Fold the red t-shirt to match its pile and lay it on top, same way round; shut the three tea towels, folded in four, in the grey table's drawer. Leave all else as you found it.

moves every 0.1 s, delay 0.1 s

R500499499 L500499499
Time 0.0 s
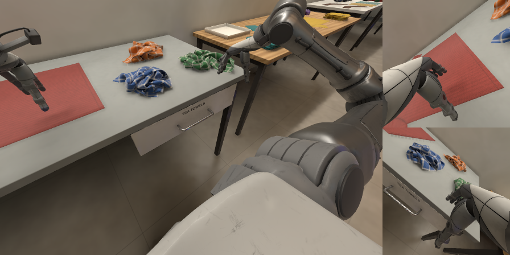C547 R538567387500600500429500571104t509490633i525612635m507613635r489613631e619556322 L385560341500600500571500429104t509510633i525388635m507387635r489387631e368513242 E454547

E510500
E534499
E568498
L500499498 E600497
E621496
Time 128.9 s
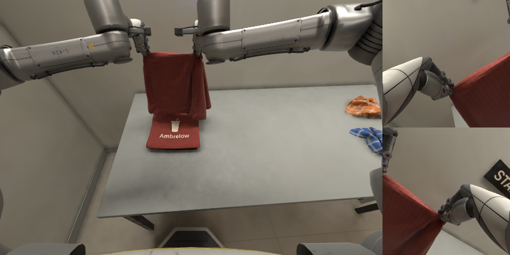C549 R503554401499592538496462592000t517543635i530554636m508556637r489551631e589515325 L450554404500592539499539408000t517461635i528448635m505445637r489448632e375536313 E500549

Rt504530487 Lt504470488
Rt504530487 Lt504470488
Rt504529487 Lt504470488
Rt504529487 Lt504470488
Rt504530487 Lt504470488
Rt504530487 Lt504470488
R500499500t504530487 L500499500t504470488
R499499505t504529487 L499499504t504470488
R498499512501499500500t504529487 L498499510501499500500t504470488
R497499519502499500500t504530487 L497499516502499500500t504470488
R496500523503499501500t504530487 L497500520503499500500t504470488
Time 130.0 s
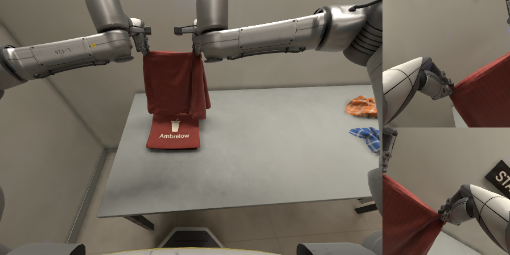C549 R502554407499592539496461592000t517543635i530554636m508556637r489551631e587517326 L449554408500592540499540408000t517461635i528448635m505445637r489448632e376537315 E500549

R496501524503498501500t504530487 L496500521503498500500t504470488
R497501524503498500500t504529487e489508506 L496499521503498500500t504470488
R497500523503498500500t504529487e488507506 L497499520503499500500t504470488
R497499522503499501500t504530487e488509506 L496500519503499500500t504470488
R497501522503499501500t504530487e488511506 L497500519503498500500t504470488
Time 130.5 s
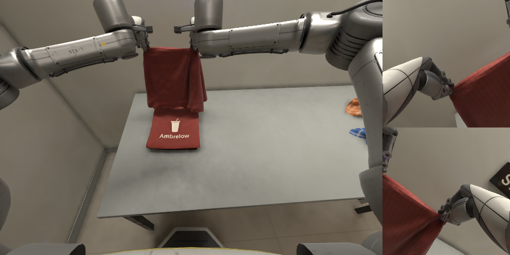C549 R500555420497590543493457590000t517543635i530554636m508556637r489551631e581520329 L446555420499590544502544410000t517461635i528448635m505445637r489448632e380539318 E500549

R498501522504498501500t504530487e488511506 L498500520503498500500t504470488
R498501521504498501500t504529487 L498501520503498500500t504470488
R499502521503499501500t504529487 L499502520503499500500t504470488
R499504521503499500500t504529487 L499503520503499500500t504470488
R500506522504499500500t504530487 L499505520504499500500t504470488e513508509
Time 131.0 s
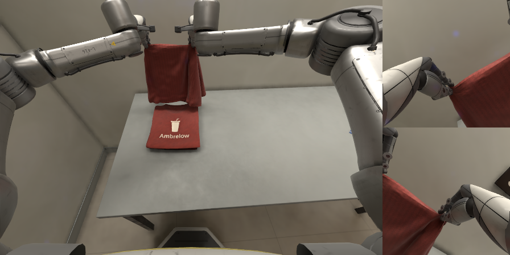C549 R499556432496588547491453588000t517543635i530554636m508556637r489551631e575525332 L445556432498588547504547412000t517461635i528448635m505445637r489448632e386542322 E500549

R500510522504499501500t504530487 L499510521504499500500t504470488e514509509
R500514520503500501500t504529487 L500514520504500501500t504470488
R500517514503500501500t504529487 L500516514t504470488
R501516505t504529487 L500515505502500500500t504470488
R502515493500500500500t504529487e501510501 L501514493500500499500t504470488
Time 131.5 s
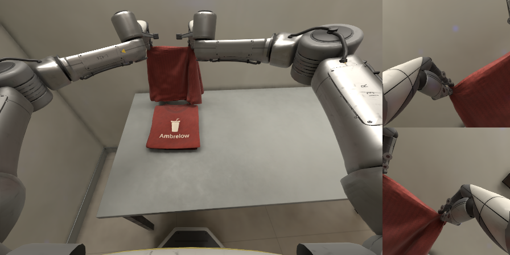C549 R498564441495586551491449586000t517543635i530554636m508556637r489551631e571533333 L444564441497586551505551414000t517461635i528448635m505445637r489448632e391547324 E500549

R502513483499500500500t504529487e507504499 L502513483499500500500t504470488
R501512476498500500500t504529487 L501512476498500500500t504470488
R501514474497500500500t504529487 L501514474497500500500t504470488
R502515476t504529487 L501514477t504470488
R501515479t504529487 L501515479t504470488
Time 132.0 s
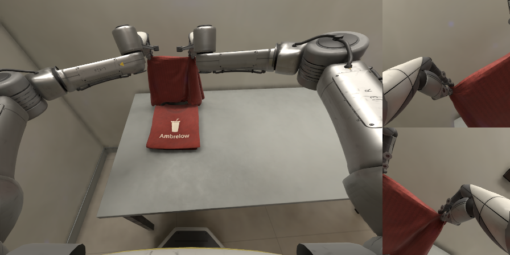C549 R498571432495587548491451587000t517543635i530554636m508556637r489551631e576534333 L445571432497587548505549413000t517461635i528448635m505445637r489448632e386550321 E500549

R501515480t504529487 L501515479t504470488
R501515479t504529487 L502515479t504470488e492506494
R501514478t504529487e507505499 L501514479t504470488e492506494
R502515479t504529487 L501514479t504470488
R502514480t504529487 L501514479t504470488
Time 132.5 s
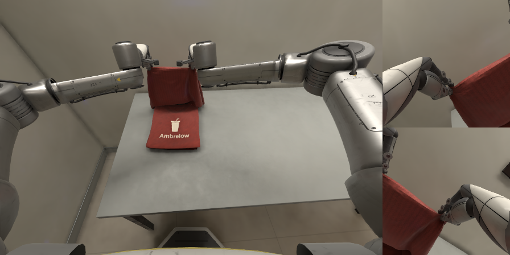C549 R498580421495587548491451587000t517543635i530554636m508556637r489551631e582539331 L445580420497587548505549413000t517461635i528448635m505445637r489448632e379556316 E500549

R501516479t504529487 L501516479t504470488
R501515479t504529487 L501515480t504470488
R501515480t504529487 L501515479t504470488
R501515480t504529487 L501515479t504470488
R501516479t504529487e503507500 L501515480t504470488
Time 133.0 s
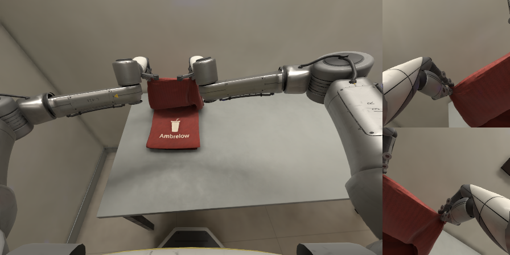C549 R498588411495587548491452587000t517543635i530554636m508556637r489551631e585544331 L445588411497588548505548413000t517461635i528448635m505445637r489448632e375560312 E500549

R501515479t504529487e503507499 L501515480t504470488e495507494
R501515480t504529487 L501515480t504470488
R502516480t504529487 L501515480t504470488
R501515481t504529487 L501515481t504470488
R501511485t504529487 L501512485t504470488
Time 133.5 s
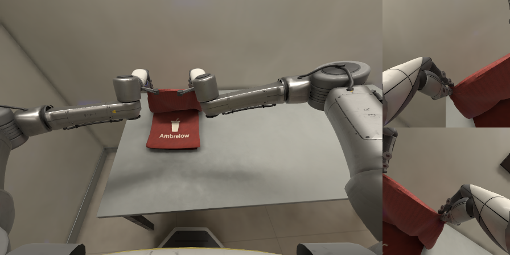C549 R499597400495587548491452587000t517543635i530554636m508556637r489551631e588550329 L445597400497588548505548413000t517461635i528448635m505445637r489448632e371566307 E500549

R501508490t504529487 L501508489t504470488
R501503494t504529487 Lt504470488
Rt504529487 Lt504470488
R501499499t504529487 Lt504470488
Rt504529487 Lt504470488
Rt504529487 Lt504470488
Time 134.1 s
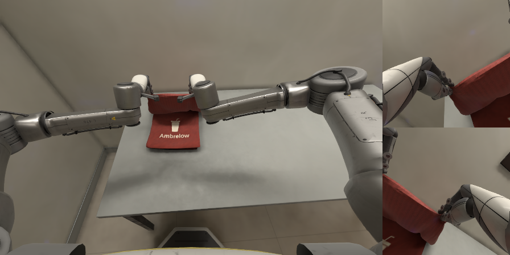C549 R499600398495588548491452587000t517543635i530554636m508556637r489551631e589552329 L445600397497588548505548412000t517461635i528448635m505445637r489448632e370568306 E500549

Rt504529487 Lt504470488
Rt504529487 Lt504470488
Rt504529487 Lt504470488
Rt504529487 L501499498t504470488
R501501496t504529487 L501501496t504470488
R500503493t504529487 L501503493t504470488
R500506489t504529487e499503500 L500506489t504470488
R500509485t504529487 L500508485t504470488
R500510483t504529487 L500510483t504470488
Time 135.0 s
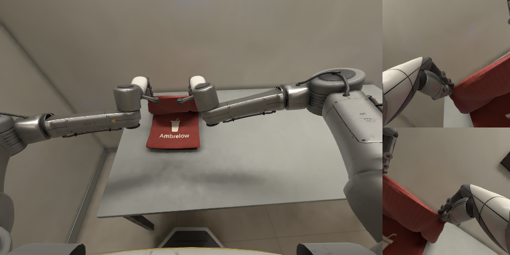C549 R499602395495588548491452587000t517543635i530554636m508556637r489551631e589553329 L445602394497588548505548412000t517461635i528448635m505445637r489448632e369570304 E500549

R501511483t504529487 L500511483t504470488e497505495
R501511484t504529487 L500512484t504470488
R501512484t504529487 L501511484t504470488
R500512484t504529487e499509499 L501511484t504470488
R500512484t504529487e500507499 L501511484t504470488
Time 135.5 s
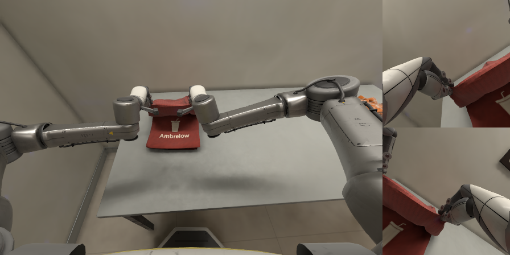C549 R498608386495588548491452587000t517543635i530554636m508556637r489551631e590559328 L445608386497588548505548412000t517460635i528448635m505445637r489448632e367573300 E500549

R500512484t504529487 L501512484t504470488
R500512484t504529487 L501513484t504470488
R501512484t504529487 L500512485t504470488
R501512485t504529487 L500512485t504470488
R501512485t504529487 L501512484t504470488
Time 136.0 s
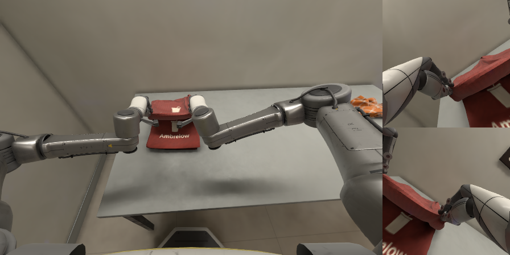C549 R498615379495588548491452587000t517543635i530554636m508556637r489551631e590563327 L445615379497588548505548413000t517460635i528448635m505445637r489448632e366577297 E500549

R500513485t504529487e498509499 L501513485t504470488
R501513485t504529487 L500513485t504470488
R501513486t504529487 L500513485t504470488e499506495
R500513485t504529487 L501513486t504470488
R500513485t504529487 L501513486t504470488
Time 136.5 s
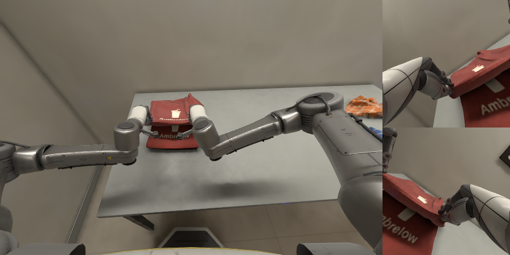C549 R498622372495588548491452587000t517543635i530554636m508556637r489551631e589569326 L445622371497588548505548413000t517460635i528448635m505445637r489448632e365582293 E500549

R501513486t504529487 L501513486t504470488
R501514486t504529487e498510497 L501513486t504470488
R501514486t504529487e497509498 L501514486t504470488
R501514487t504529487 L500514486t504470488
R501515487t504529487 L500514487t504470488
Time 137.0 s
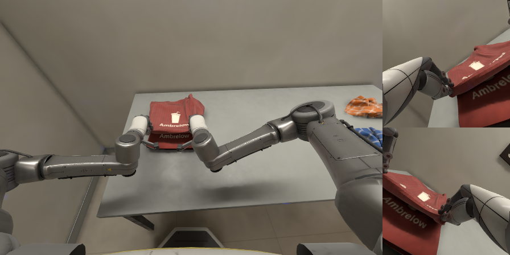C549 R498630365495588548491452587000t517543635i530554636m508556637r489551631e588577324 L445630364497588548505548412000t517460635i528448635m505445637r489448632e364588288 E500549

R501514487t504529487 L501514487t504470488
R501512488t504529487 L501513489t504470488
R501510491t504529487 L501510491t504470488e501504497
R500505495t504529487 L501505495t504470488
Rt504529487 Lt504470488
